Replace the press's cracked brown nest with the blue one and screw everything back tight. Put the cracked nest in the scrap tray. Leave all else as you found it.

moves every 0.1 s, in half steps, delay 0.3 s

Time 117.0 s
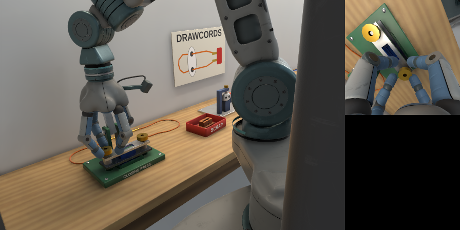C521 R458567387499600500437500422040t500476657i526500657m500534659r473500657e520469369

R529500457i490500497
R560502482i495500499
R544500525t500509497i499500500
R517502559e505510521
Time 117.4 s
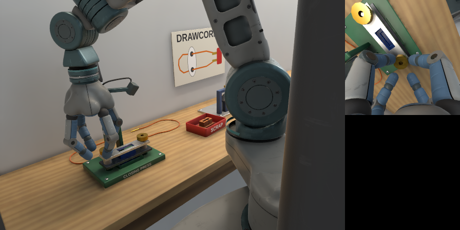C521 R456567380500600501437501423041t500467659i528500657m500527657r474500656e519468367

R476502547t500501500r511500497
R444502516m500496499
R453504476t500499501m500491498r502500500
R480500443m500496499
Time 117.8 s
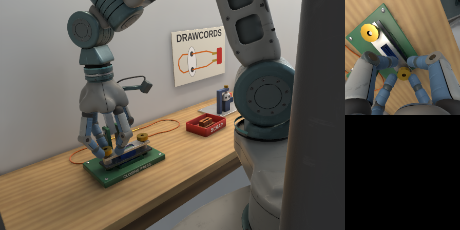C521 R459566386499600500438500422041t500475656i526500657m500535659r472500657e521469369

R524500450i489500497m500499500r499500500
R559502476t500505498r499500500
R549500518t500510496i498500499
R524500555t500507497
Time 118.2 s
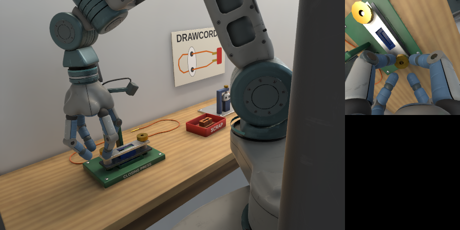C521 R455567380500600501437501423042t500466659i528500657m500527657r474500657e519469367

R482502551t500501500i501500500r511500497
R446500523t500499501
R450504484t500498501m500491498r502500500
R472500447
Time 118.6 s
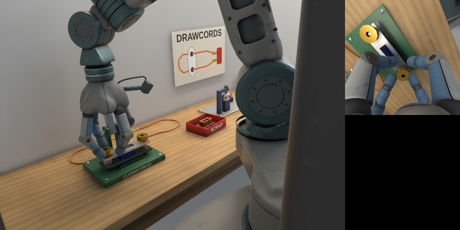C521 R459566386499600500438499422040t500476656i526500656m500535659r472500657e522469369

R513500448i490500498m500499499
R552500469i492500498
R554500507t500510498i498500500m500501500
R531500550t500508498
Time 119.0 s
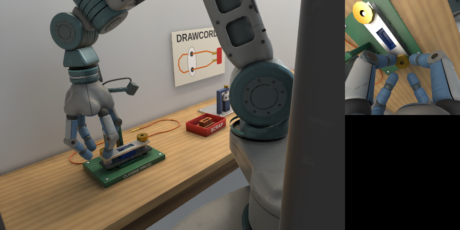C521 R455567381500600501437501423042t500466659i528500657m500527657r474500657e518469368

R492504556t500502499r510500496
R450500531t500499500i501500500r508500497
R447504491m500491498r502500499
R466502451
